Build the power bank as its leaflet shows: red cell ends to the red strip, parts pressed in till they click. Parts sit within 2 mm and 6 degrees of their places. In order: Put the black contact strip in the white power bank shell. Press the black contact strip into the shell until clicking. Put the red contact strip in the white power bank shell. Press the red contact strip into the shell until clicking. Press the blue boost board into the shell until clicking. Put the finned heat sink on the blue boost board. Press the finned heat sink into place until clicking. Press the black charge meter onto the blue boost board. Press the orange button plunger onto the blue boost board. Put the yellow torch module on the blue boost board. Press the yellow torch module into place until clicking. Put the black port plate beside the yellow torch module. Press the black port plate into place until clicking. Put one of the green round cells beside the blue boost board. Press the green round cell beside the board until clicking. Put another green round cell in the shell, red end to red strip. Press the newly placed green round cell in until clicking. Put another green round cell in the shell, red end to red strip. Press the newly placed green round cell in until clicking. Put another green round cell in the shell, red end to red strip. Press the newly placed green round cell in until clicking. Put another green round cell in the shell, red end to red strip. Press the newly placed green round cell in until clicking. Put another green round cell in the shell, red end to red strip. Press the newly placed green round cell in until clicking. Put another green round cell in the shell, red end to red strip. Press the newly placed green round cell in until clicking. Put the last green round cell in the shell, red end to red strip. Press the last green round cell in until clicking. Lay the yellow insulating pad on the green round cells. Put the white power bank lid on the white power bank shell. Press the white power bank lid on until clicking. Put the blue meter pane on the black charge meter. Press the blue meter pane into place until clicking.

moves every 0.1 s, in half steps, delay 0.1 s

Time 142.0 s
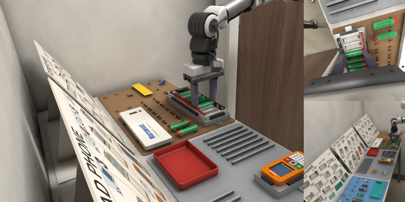C526 R528592431500600501409500458052e602516480

R489474490
R471468475
R449478458
R428492441
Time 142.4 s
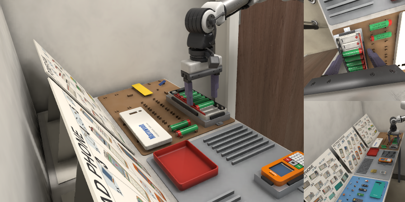C526 R526588429500600501409500458077e598514480

R419502434
R431512443
R450520460
R473522479
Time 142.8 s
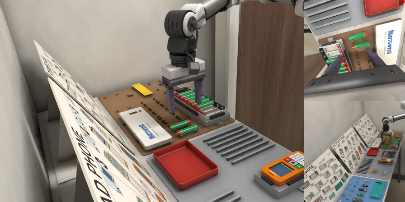C526 R511588417501600501409501458077e577514476

R488518491
R499510498
R500504500
hold
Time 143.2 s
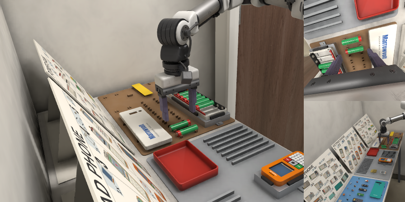C526 R508591414500600501409501458077e572516475

hold
hold
R500504500500498500500
R501510502
R501524502e499520503
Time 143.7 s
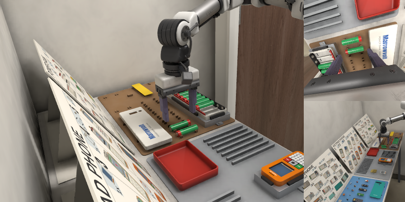C526 R508592414500600501410500457077e572516475

R501534502498498501500
R500530500
R500520500
hold
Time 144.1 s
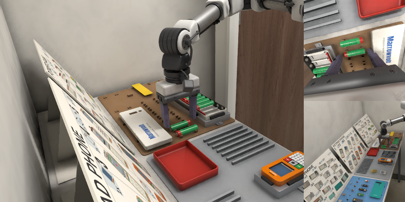C526 R508598415500600500410500456077e572520475

R500504500500500500460
R500500500500500500460
R500500500500500500460
R500500500500500500460
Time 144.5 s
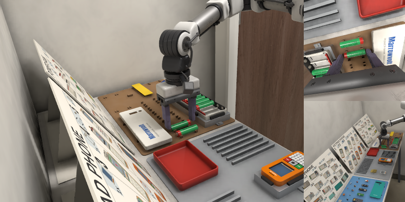C526 R508598414500600500410500456065e572521475

R500500500500500500490
R500500500500500500490
R500498500500500500490
R500492500
R500480500
R500458500500496500500
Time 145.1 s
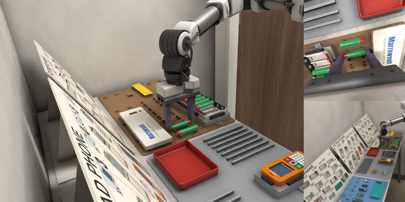C526 R508598414500600500410500456064e572521475

R504438502500486500500
R510438506500462500500
R517450509500434500500
R523474512500410500500
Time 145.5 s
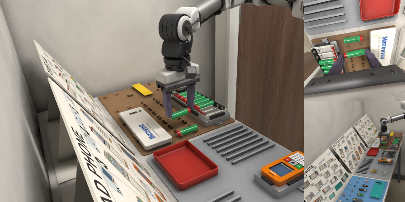C526 R509588415500600500416500446064e574515476

R527490514500394500500
R530498515500386500500e531516509
R528500516500384500500e535518512
R528500516500384500500e534518510
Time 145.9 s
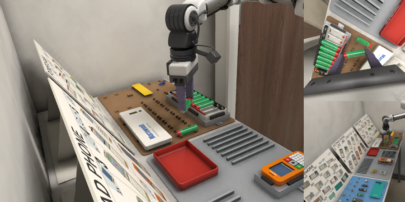C526 R514584418500600500469500405064e581515477

R527500514500384500500
R529500513500384500500
R530500515500384500500
R530500515500384500500
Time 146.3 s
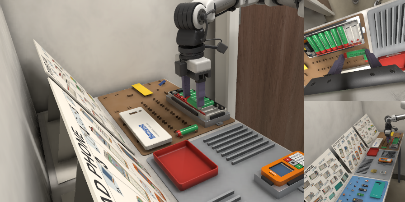C526 R520584421500600500547500412064e587518479

R530500515500384500500
R530500515500386500500
R528500516500386500500
R527500514500392500500
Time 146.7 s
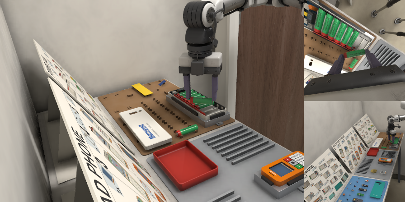C526 R526584424500600500596500472064e595520480

R523500512500406500500
R516504507500434500500e523518503
R509508504499460498500e514516503
R504510502499482498500
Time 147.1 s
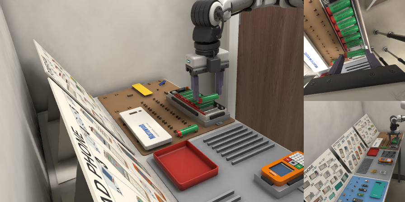C526 R530584426500600500594500535064e602522481

R501508502
R500506500
hold
hold
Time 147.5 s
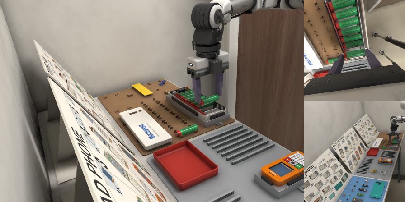C526 R531586426500600500590500543064e602524481

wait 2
R500506500502500496500
R503510501507500491500
R503514501507500491500
R500512500504500495500
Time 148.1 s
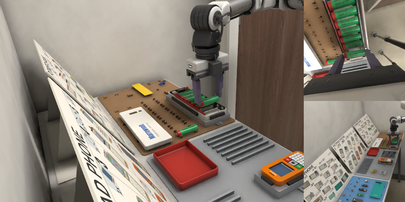C526 R531587426503600502590497543064e600523481

R497508499501500497500
R493506497
R496506498498500501500
R499510498498500504500
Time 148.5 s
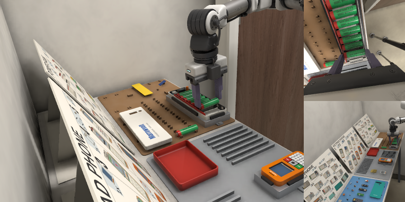C526 R530589426506600503590493543064e597523481

R500512500496500509500
R501514502495500512500
R501510502
R500508500498500504510
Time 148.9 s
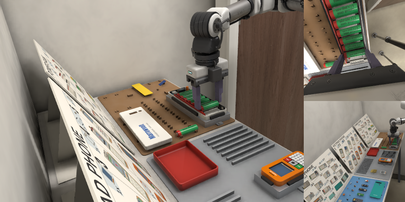C526 R531591426501600501590499543064e601526481

R501504497500500500506
hold
R500500500
hold
